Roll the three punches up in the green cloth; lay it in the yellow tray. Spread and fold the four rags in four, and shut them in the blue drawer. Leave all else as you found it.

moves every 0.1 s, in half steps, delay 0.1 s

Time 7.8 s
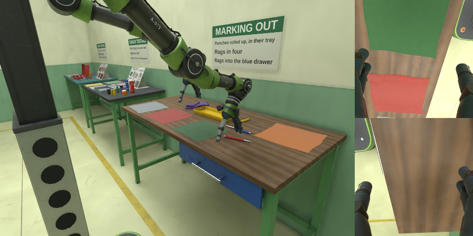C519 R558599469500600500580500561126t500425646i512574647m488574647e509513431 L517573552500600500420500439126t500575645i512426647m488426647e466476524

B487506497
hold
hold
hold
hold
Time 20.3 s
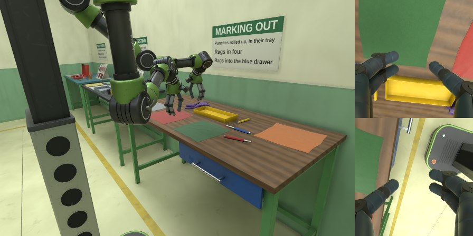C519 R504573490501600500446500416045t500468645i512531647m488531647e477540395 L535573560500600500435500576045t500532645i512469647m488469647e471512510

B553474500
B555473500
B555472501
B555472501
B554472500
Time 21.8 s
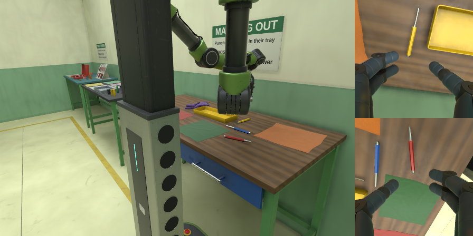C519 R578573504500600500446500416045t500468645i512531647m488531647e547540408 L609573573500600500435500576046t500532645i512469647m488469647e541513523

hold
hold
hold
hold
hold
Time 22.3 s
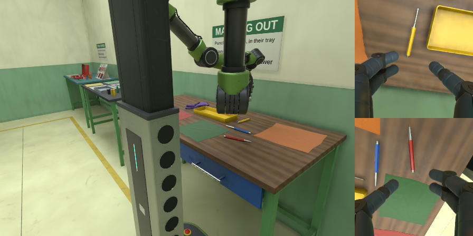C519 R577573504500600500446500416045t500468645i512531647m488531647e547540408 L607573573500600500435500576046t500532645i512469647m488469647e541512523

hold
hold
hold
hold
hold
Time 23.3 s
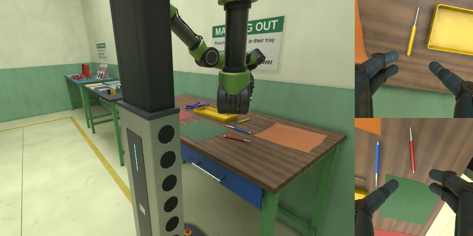C519 R577574504500600500446500416045t500468645i512531647m488531647e547541408 L608574573500600500435500576046t500532645i512469647m488469647e541513523

R499556499e500550500 L497556497e503546503
R499566499e500556500 L499566499e504550501
R499564499e500556500 L499564499e503552503
R499562499e500556500 L497560500e503552503
R499554499e500556503 L497552500e501552501
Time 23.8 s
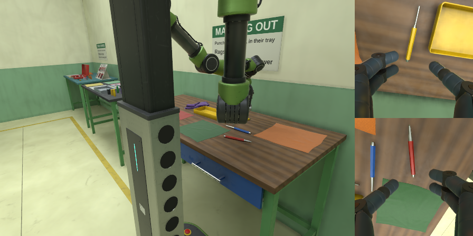C519 R577585504500600500446500416045t500468645i512531647m488531647e547551407 L608585573500600500435500576046t500532645i512469647m488469647e541524523

R499554499e500556503 L496552499e501554501
R499554499e500556503 L497552497e503554503
R499550499e501556504 L499550499e504554501
R499540499e501554507 L499538499e503552500
L499522499
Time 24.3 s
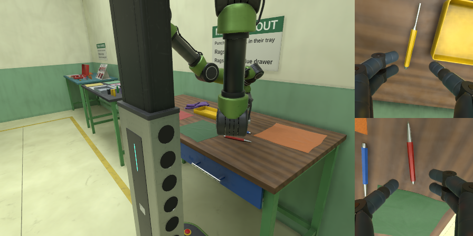C519 R577596504500600500446500416045t500468645i512531647m488531647e547563408 L608596573500600500435500576046t500532645i512469647m488469647e541535523

hold
hold
hold
hold
hold
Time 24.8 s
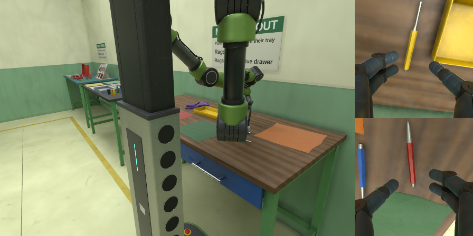C519 R577598504500600500446500416045t500468645i512531647m488531647e547565408 L608598573500600500435500576046t500532645i512469647m488469647e541537523

hold
E498508
E492523
E488536
E488535
hold
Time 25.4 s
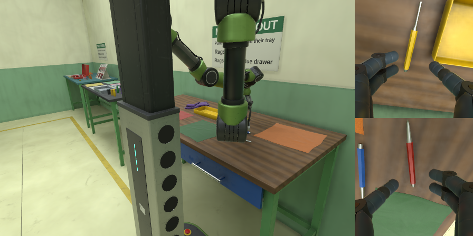C519 R577598504500600500446500416045t500468645i512531647m488531647e547565408 L608598573500600500435500576046t500532645i512469647m488469647e541537523

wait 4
L499498499
Ri500499500m500499500 Lt500499500i500501500m500501500
R500506500t500502500i500498500m500498500 L501504499500502500500t500498500i500502500m500502500
R501516501500502500500t500506499i500495499m500495499 L506514500500506500500t500494499i500505499m500505499
R504532504t500501500i500499500m500499500 L513530501500510500500t500495500i500505500m500505500
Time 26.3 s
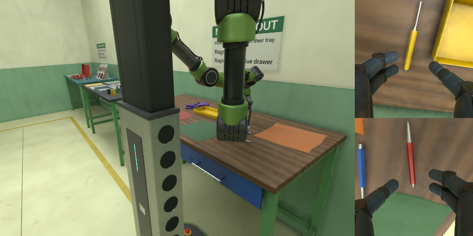C519 R577598504500600500446500416044t500469645i512530647m488530647e547565408 L608598573500600500435500576043t500531645i512470647m488470647e541537523

R506546505500504500500t500507499i500494499m500494499 L520544502500514500500t500497500i500503500m500503500
R507556504500504500500t500501501i500498501m500498501 L520554502500516500500t500492498i500507499m500507499
R506558503500504500500t500504500i500497500m500497500 L516556501501512499500t500498500i500502500m500502500
R504558501t500500501i500500501m500500501 L507556498501508499500t500492498i500507499m500507499
R501556501t500499500 L503554500t500502501i500499500m500499500
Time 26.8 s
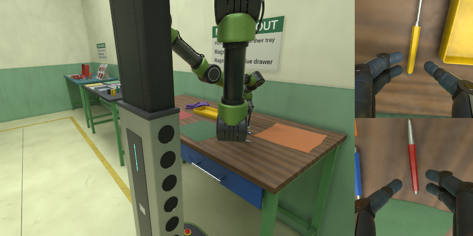C519 R578608505500600500444500417034t500474645i512525647m488525647e547565408 L612608574500600500442500582029t500523644i512477646m488477646e545532524

R499550499i500501500m500501500 L499548499
R499540499 L499538499i500497501m500497501
R499528499 L497526497t500502501
hold
hold
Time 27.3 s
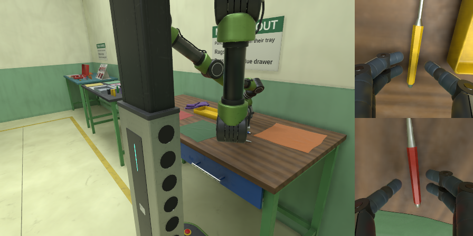C519 R579616505500600500444500417036t500473645i512526647m488526647e547565407 L612616574500600500443500582032t500525645i512476647m488476647e549526526

hold
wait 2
R499500499 L496498499
R499502499 L496500499
R499504499 L496504499
R499506499 L496504499
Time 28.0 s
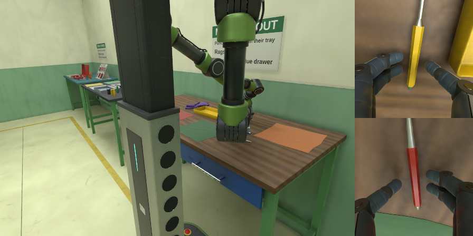C519 R579617505500600500444500417036t500473645i512526647m488526647e547565407 L612617574500600500443500582032t500525646i512476647m488476647e550526526

R499508499 L499506499
R499508499 L497506497
R499508499 L497504497
R499508499 L493504496
R499506499
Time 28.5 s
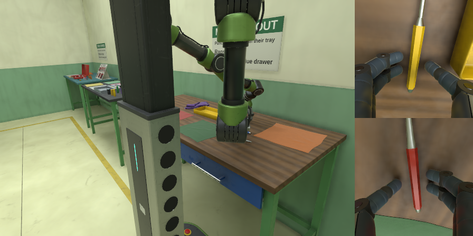C519 R579619505500600500444500417036t500473645i512526647m488526647e547565407 L612619574500600500443500582032t500525646i512476647m488476647e554520528

R499506499
R499506499
R499498499 L496498499
L496498499
hold
Lm500501500
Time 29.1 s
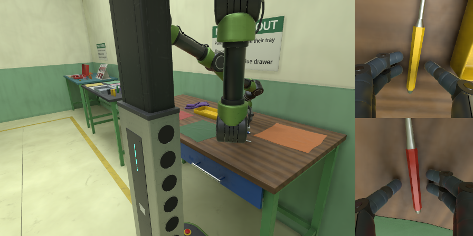C519 R579619505500600500444500417036t500473645i512526646m488526646e547565407 L612619574500600500443500582032t500525646i512476647m488476647e554519528

Li500501500
hold
Rt500504500i500496500m500496500 L494498497t500496500i500505500m500505500
R497500500i500495500m500495500 Lt500495500
Rt500504500 Lt500495500i500505500m500505500
Rt500504500i500495500m500495500 Lt500495500i500505500m500505500
Rt500504500i500495500m500495500 Lt500495500i500505500m500505500
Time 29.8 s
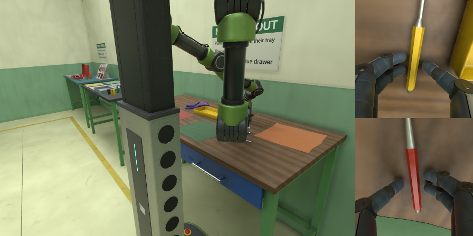C519 R579619505500600500444500417027t500477645i512521646m488521646e547565407 L612619574500600500443500582022t500520646i512481647m488481647e554519528

Rt500504500i500495500m500495500 Lt500495500i500505500m500505500
Rt500504500i500495500m500495500 Lt500495500i500505500m500505500
Rt500504500i500495500m500495500 Lt500495500i500505500m500505500
Rt500504500i500495500m500495500 Lt500495500i500505500m500506500
Rt500504500i500495500m500495500 Lt500499500i500503500m500501500
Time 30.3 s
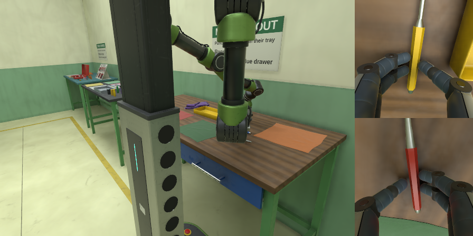C519 R578619505500600500444500417014t500483645i512514647m488515647e547565407 L612619574500600500443500582011t500515646i512487647m488487647e554519528

Rt500504500i500495500m500495500 Lt500494497i500504498m500505498
Rt500502500i500495500m500495500
R500500500t500503499i500497499m500497499 Lt500492497i500505498m500506498
Rt500505498i500496498m500496498
Rt500508497i500495498m500495498
hold
Rt500507498
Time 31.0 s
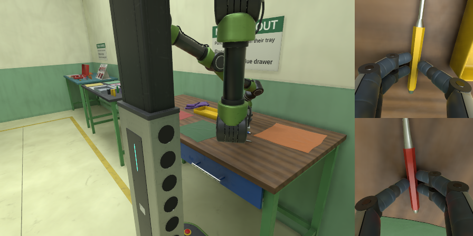C519 R579619505500600500444500417009t500485645i512511647m488511647e547565407 L612619574500600500443500582009t500514645i512488647m488488647e554519528

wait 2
R499496499 L496496496e486524495
R499490499 L496490496e474542490
R499484499 L493482496e465558485
R497476497 L491474495e462556485
R497470497i500496499 L490464493e461556484
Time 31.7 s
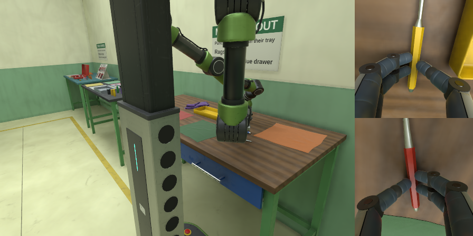C519 R579617505500600500444500417002t500489644i512508646m488508646e547565407 L612617573500600500443500582002t500510644i512491646m488491646e549527526

R499462499m500497499 L488454492t500498500
R499456499t500502499i500497499 L487446491t500498499i500502499m500502499
R500454500t500499502i500499501m500499501 L485442489t500502502i500501501m500501501
R499466499t500500502i500498501m500498501 L488456492t500499502i500502501m500502501
Rt500500502 L493474493
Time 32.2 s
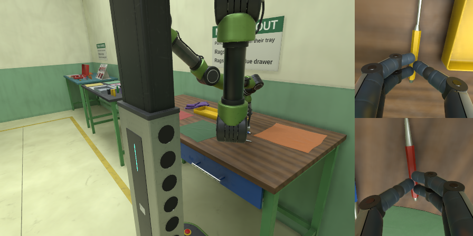C519 R579609505500600500444500417000t500491645i512505646m488506646e547565407 L610608572500600500443500582000t500508645i512493646m488493646e541537522

Rt500503501 L496490496t500497501i500503501m500503501
Rt500504498i500497499m500497499 Lt500495497i500505498m500505498
Rt500510495i500492497m500492497 Lt500488494i500510496m500510496
Rt500515491i500487494m500487494 Lt500485492i500513494m500513494
Rt500513493i500489495m500489495 Lt500492496i500507497m500507497
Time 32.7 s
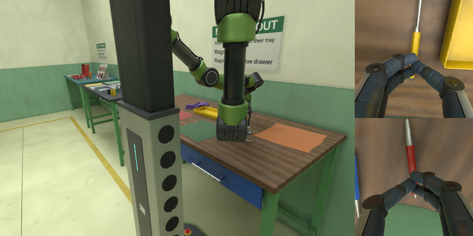C519 R579609505500600500444500417000t500496643i512501645m488501645e547565407 L609607572500600500443500582000t500503644i512498645m488498646e541538522

Rt500498502i500505502m500505502 Lt500499500i500501500m500501500
Rt500474509i500523507m500523507
Rt500449508i500559505m500559505 Lt500499500i500501500m500501500
Rt500442502i500566499m500566499 Lt500499500i500501500
Lm500501499
Rt500472493i500526493m500525494
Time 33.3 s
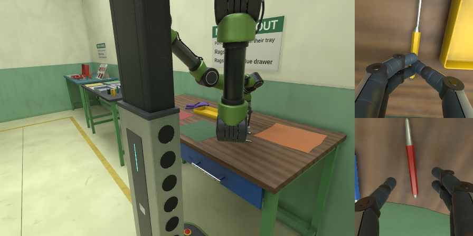C519 R579609505500600500444500417095t500445652i512558652m488558651e547565407 L609607572500600500443500582000t500505645i512496646m488497646e541537522

Rm500510497
hold
hold
hold
hold
hold
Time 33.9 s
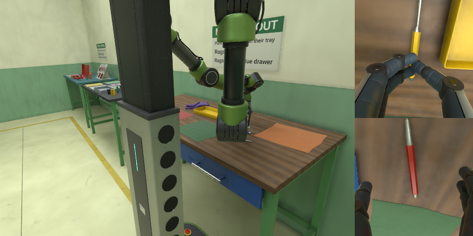C519 R579609505500600500444500417126t500425646i512574646m488574647e547565407 L609607572500600500443500582000t500505645i512496647m488496646e541537522

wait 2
Lt500502501i500498501m500498501
Lt500516505i500482505m500486505
Lt500537508i500457507m500459507
Lt500555503i500443502m500438501
Lt500548498i500454498m500453499
Lt500529496i500471495m500472496
Lt500520494i500481494m500483494
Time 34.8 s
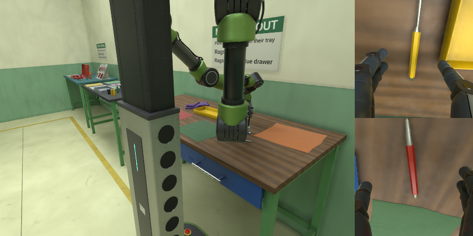C519 R579609505500600500444500417126t500425646i512574646m488574647e547565407 L609607572500600500443500582103t500560650i512441652m488440651e541537522

Lt500512496m500488496
hold
R499500499t500508500i500491501m500492500 L500498500t500494499i500505499m500505499
R499504499t500512500i500487501m500488500 L503498503t500489500i500511500m500511500
R499506499i500488500 L506498505t500489500i500511500m500511500
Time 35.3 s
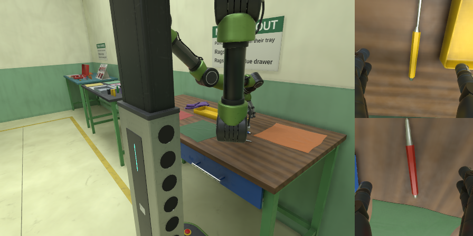C519 R579609505500600500444500417123t500429646i512569647m488569647e547565407 L609607572500600500443500582122t500570646i512431647m488431647e541537522

R499508499t500510499i500490499m500490499 L507498507t500490499i500510499m500510499
R499508499t500510499i500490499m500490499 L506498505t500490499i500510499m500510499
Rt500511500i500489500m500489500 Lt500490499i500511499m500510499
Rt500512500i500488500m500488500 Lt500489500i500512500m500511500
Rt500512497i500488496m500488497 L499498499t500488497i500513496m500512497
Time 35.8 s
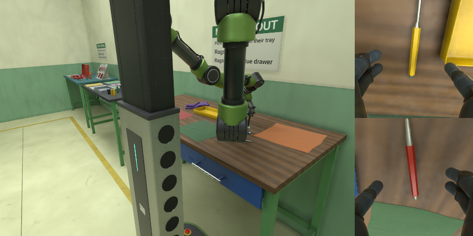C519 R579610505500600500444500417089t500446646i512552647m488553647e547565407 L611607573500600500443500582089t500554645i512448646m488448646e543535523

Rt500512494i500488492m500488494 Lt500487493i500513492m500513493
Rt500513487i500487485m500487487 Lt500487487i500514485m500513487
Rt500513486i500488487m500488486 Lt500488487i500512488m500512487
Rt500511490i500489492m500489490 Lt500489491i500511492m500511491
Rt500510495i500490497m500490495 Lt500489495i500510497m500510495
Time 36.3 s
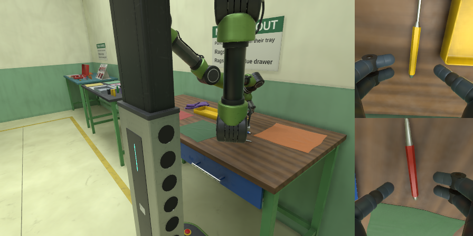C519 R579610505500600500444500417047t500467632i512531632m488532633e547565407 L611607573500600500443500582048t500534632i512469632m488468633e543535523

Rt500509498i500494499m500490499 Lt500490498i500506499m500509498
Rt500506500i500495500m500495500 Lt500494500i500505500m500505500
Rt500501500i500499500m500499500 Lt500499500i500501500m500501500
Rt500504498i500496499m500498499 Lt500496498i500504499m500502499
Rt500501500i500499500m500499500 Lt500499500i500501500m500501500
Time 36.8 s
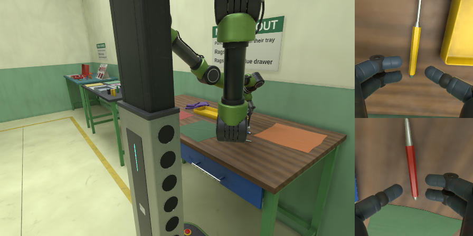C519 R579610505500600500444500417027t500478629i512522630m488522630e547565407 L611607573500600500443500582027t500522629i512479630m488478630e543535523

Rt500504498i500497499m500497499 Lt500496498i500503499m500503499
Rt500506497i500496498m500495498 Lt500494498i500504499m500504499
Rt500500501i500499500m500499500 Lt500500501i500501500m500501500
Li500499501m500500501
Li500498501
Ri500501501m500501501
Lt500501500
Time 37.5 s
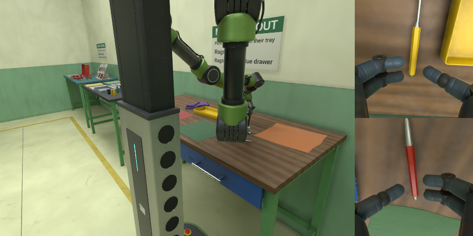C519 R579610505500600500444500417025t500478630i512521631m488521631e547565407 L611607573500600500443500582026t500522630i512479631m488479631e543535523

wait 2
R499506499e500508503 L499506499e503504503
R499520499e500522503 L499520499e503518503
R499534499e500536503 L499534499e503532503
R499538499e500540503 L499536499e503536503
R499528499e500530503 L499526499e501528501
hold
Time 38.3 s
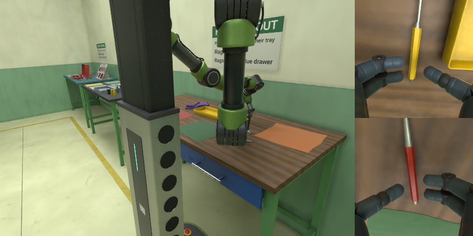C519 R579615505500600500444500417025t500478630i512521631m488521631e547571407 L611612573500600500443500582026t500522630i512479631m488479631e543540523

hold
hold
hold
hold
R501508501 L500508500
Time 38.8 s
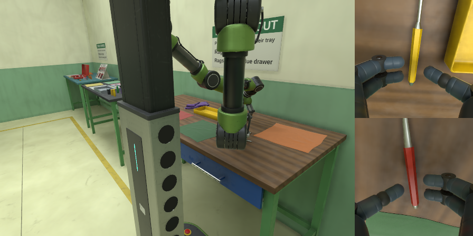C519 R579617505500600500444500417025t500478630i512521631m488521631e547571407 L611613573500600500443500582026t500522630i512479631m488479631e543541523

R503516503 L503518503
R502524504 L504528501
R502524504 L504532501
R500518503 L504532501
R500510500 L500530500
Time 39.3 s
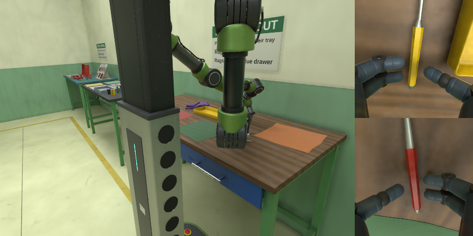C519 R579620506500600500444500417025t500478630i512521631m488521631e547571408 L612618573500600500443500582026t500522630i512479631m488479631e546537525

hold
hold
L499502499
hold
hold
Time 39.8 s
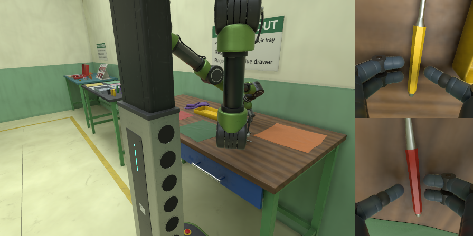C519 R579621506500600500444500417025t500478630i512521631m488521631e547571408 L612621574500600500443500582026t500522630i512479631m488479631e548535525

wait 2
R499500499
R499502499 L496500499
R499504499 L496502499
R499506499 L497504497
R499506499 L497504497
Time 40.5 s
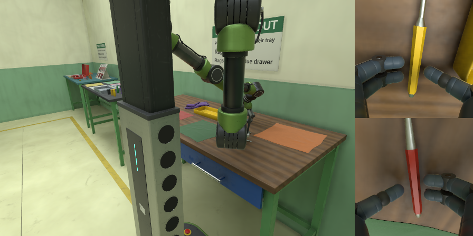C519 R579622506500600500444500417025t500478630i512521631m488521631e547571408 L612622574500600500443500582026t500522630i512479631m488479631e549534526

R499506499 L497504497
R499506499 L499504499
R499506499 L496504499
R499506499 L496504499
R500506500 L496506499
